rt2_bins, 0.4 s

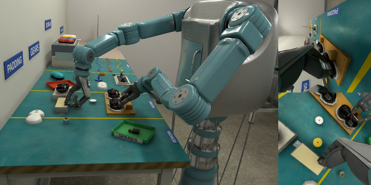R 607 -82 37, 68 0 -73, -73 1 -68, 3, tips 15 34 125, 15 61 126, 6 43 74. L 388 -84 45, 71 -7 -71, 7 100 -2, 18, tips 15 -24 125, 14 -70 126, 6 -43 74. Base. Camera 528 940 431, -20 -93 -31, -98 18 9

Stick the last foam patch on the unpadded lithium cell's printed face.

0 125 128 129 128 128 128 254 128 133 128 129 122 128 128 128 128 128 128 128 128 128 128 252 128 122 126 129 135 126 128 128 125 128 128 128
